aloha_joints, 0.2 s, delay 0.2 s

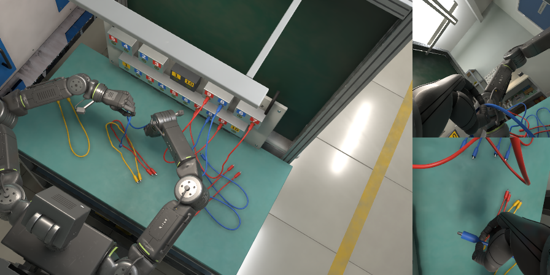R joints 103 13 -114 72 -61 57 4, 606 36 146, 47 67 -57, -50 -33 -80, 0, tips 15 31 90, 16 44 91, 6 38 53, -9 36 47, -18 35 43. L joints 81 51 -66 100 144 -41 -51, 512 54 349, 9 -73 -68, -14 67 -73, 0, tips 15 -30 91, 16 -43 92, 6 -38 53, -9 -36 47, -18 -35 42. Torso joints 654. Base. Camera 16 -312 1710, 38 8 -92, 49 -86 13
[1.408, 0.893, -1.143, 1.753, 2.518, -0.708, -0.896, 0.00, 0.015, -0.030, 0.091, 0.016, -0.043, 0.092, 0.006, -0.038, 0.053, -0.009, -0.036, 0.047, -0.018, -0.035, 0.042, 1.806, 0.234, -1.982, 1.264, -1.070, 0.993, 0.063, 0.00, 0.015, 0.031, 0.090, 0.016, 0.044, 0.091, 0.006, 0.038, 0.053, -0.009, 0.036, 0.047, -0.018, 0.035, 0.043, 0.654, 0.000, 0.000, 0.000]

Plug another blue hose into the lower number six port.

[1.292, 0.777, -1.064, 1.548, 2.476, -0.818, -1.009, 0.00, 0.016, -0.046, 0.082, 0.019, -0.028, 0.081, 0.006, -0.038, 0.053, -0.009, -0.036, 0.046, -0.018, -0.034, 0.043, 1.784, 0.113, -2.136, 1.080, -1.355, 0.898, -0.092, 0.00, 0.018, 0.052, 0.076, 0.021, 0.024, 0.075, 0.006, 0.037, 0.053, -0.009, 0.035, 0.047, -0.018, 0.035, 0.043, 0.657, 0.000, 0.000, 0.000]
